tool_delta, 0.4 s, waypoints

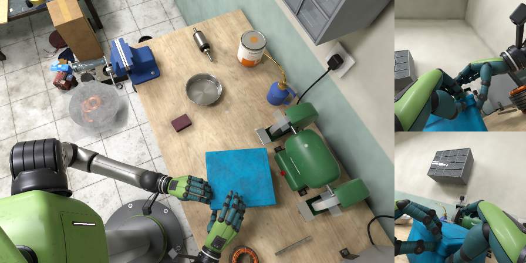R 77 833 74, 21 48 85, 43 -83 36, 96, tips 12 -11 122, 21 106 124, 4 106 125, -13 107 122, -28 104 102. L 27 857 85, 92 23 -31, -24 97 1, 6, tips 12 -35 124, 19 -53 124, 3 -58 126, -13 -59 121, -28 -56 109. Camera 953, 0 93 36, 100 1 0

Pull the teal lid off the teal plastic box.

R504501508499500500500t507503501i500500500r500500500 L508495503502509491494t508460479i500517492m501512494r500503499l502502499
